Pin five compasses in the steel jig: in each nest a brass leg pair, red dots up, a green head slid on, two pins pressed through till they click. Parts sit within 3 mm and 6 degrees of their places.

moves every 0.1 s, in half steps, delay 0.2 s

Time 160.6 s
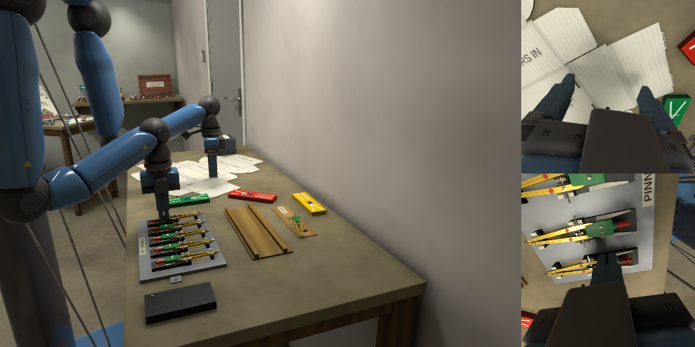C518 R432599472500600500405500468003e384559411 L455595555500600500512500401094e384559530

R500500500500500500510
R500500500500500500508
hold
hold
hold
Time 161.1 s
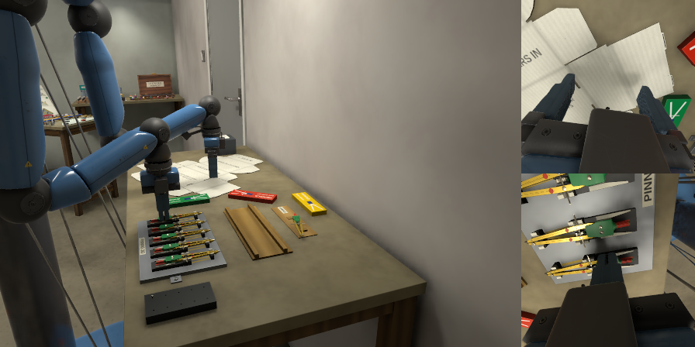C518 R432599472500600500405500468003e384559411 L455595556500600500513500401094e384560530

hold
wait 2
R502486482
R506474462
R509476442
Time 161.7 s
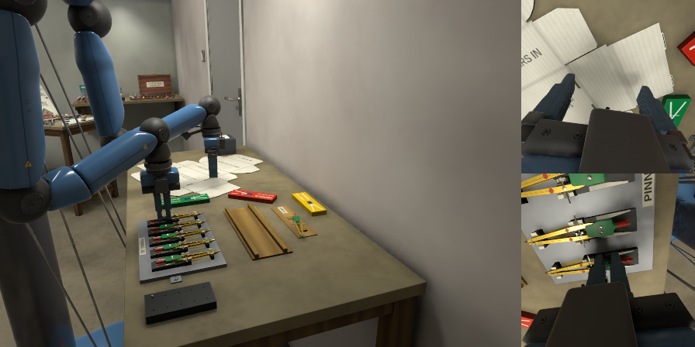C518 R432598471500600500405500467011e383559411 L455595556500600500512500401094e384560530

R514486427
R518494410
R518496399
R520498395
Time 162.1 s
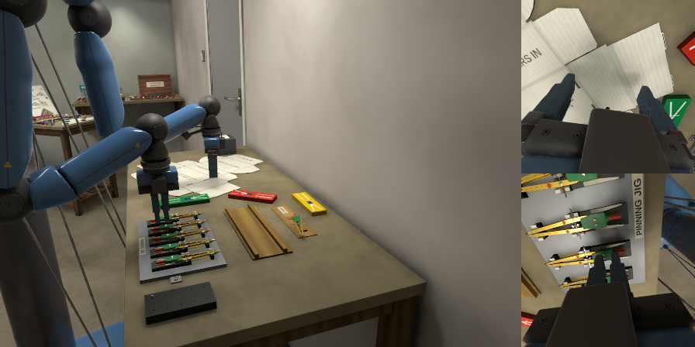C518 R435595455500600501405500468011e374557408 L455595556500600500512500401094e384559530

R521500393
R523500392
R520500392
R520500392
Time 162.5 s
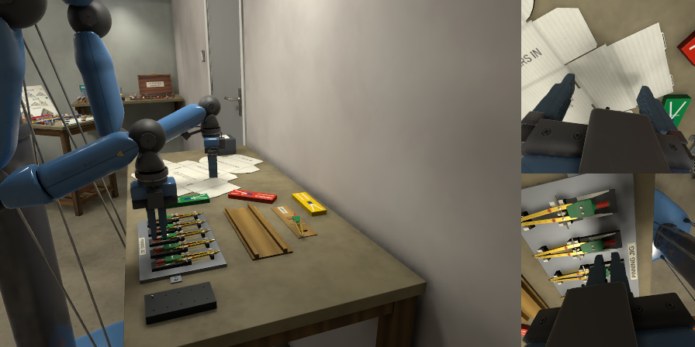C518 R439594434500600501405500468011e365555412 L455595556500600500512500401094e384559530

R521502390
R524502391
R527502394
R519506409
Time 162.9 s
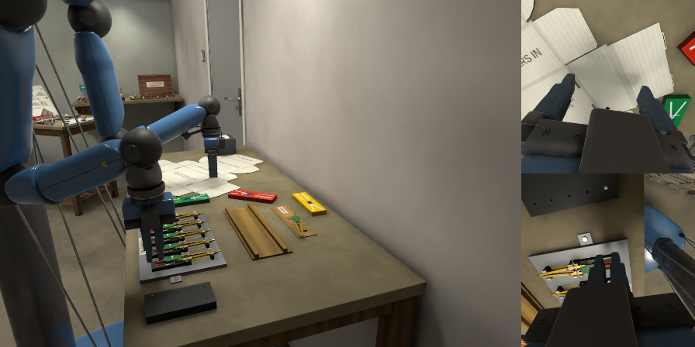C518 R445594408500600501405501468011e370557427 L455595556500600500512500401094e383559530

R511510427
R508516447
R506520465
R504512483
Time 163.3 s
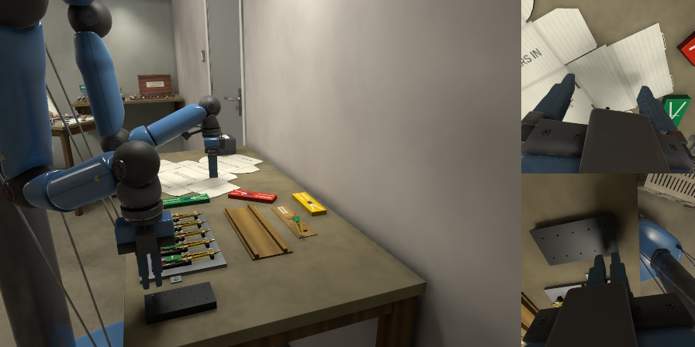C518 R447596392500600501405500468011e378558428 L455595556500600500512500401094e384559530

hold
hold
R500500500
hold
R500506500
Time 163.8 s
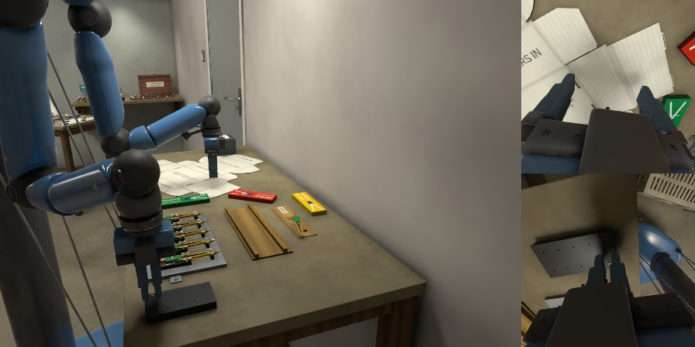C518 R448599389500600500405500468011e381559427 L455595556500600500512500401094e384559530

R500512500
R500510500
R500506500
hold
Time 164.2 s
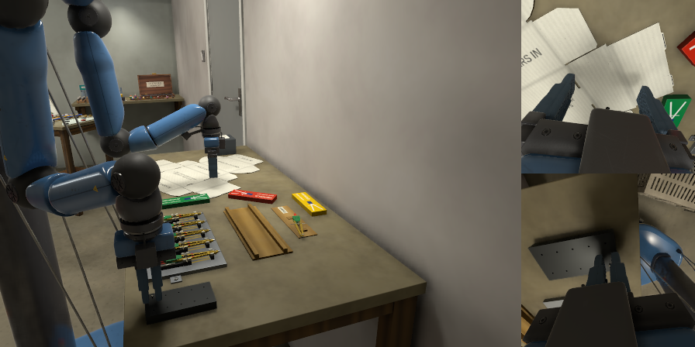C518 R448600389500600500405500468011e380559428 L455595556500600500512500401094e384559530

hold
R500500500500500500489
hold
hold
hold
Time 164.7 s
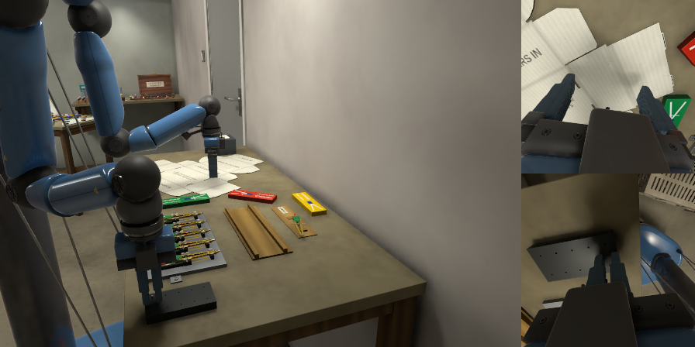C518 R448601389500600500405500468008e380559428 L455595556500600500512500401094e384559530

hold
hold
R499488499
R497478503
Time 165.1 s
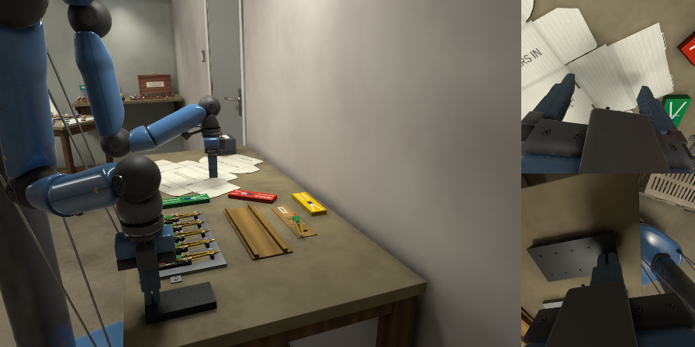C518 R448601389500600500405500468003e380559428 L455595556500600500512500401094e384559530

R495476518
R494478535
R492484556
R491488573
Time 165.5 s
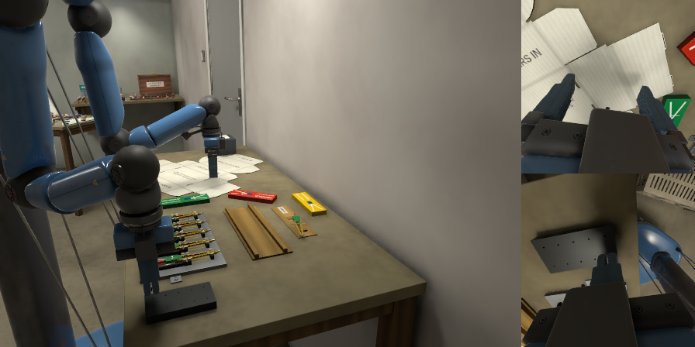C518 R447596393500600500405500468003e378558428 L455595556500600500512500401094e384559530

R484494589
R478498600
R477500602
R479500604
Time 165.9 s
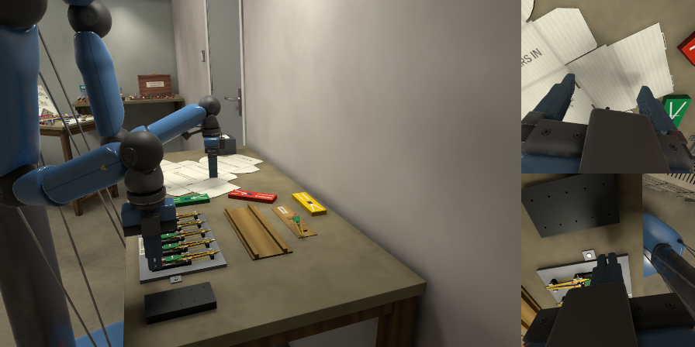C518 R445594409500600499405500468003e371557427 L455595556500600500513500401094e384559530

R480500605
R480500605
R480500605
R482500607
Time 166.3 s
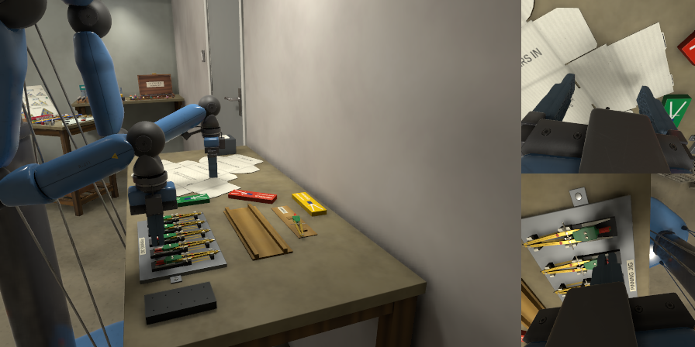C518 R440594432500600499405500468003e364555416 L455595556500600500512500401094e384559530

R482502607
R482502604
R484502591
R487502572
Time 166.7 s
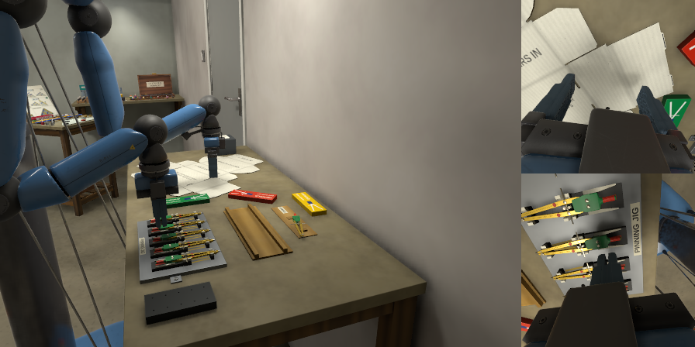C518 R435595458500600499405500467003e377557408 L455595556500600500512500401094e384559530

R491504552
R493506534
R496504517
hold
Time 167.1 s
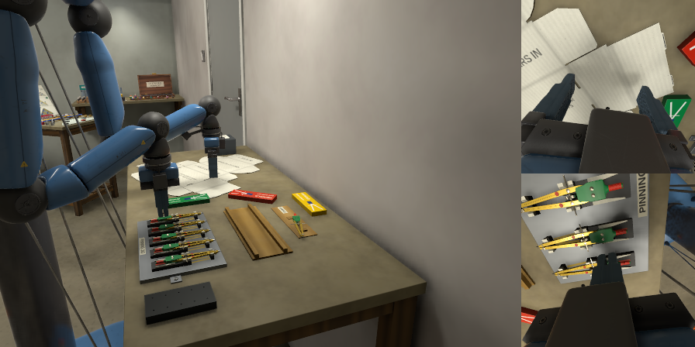C518 R433595470500600500405500468003e383559410 L455595556500600500512500401094e384559530

hold
hold
R503502500500500497500
R503506500502500496500
R500510500
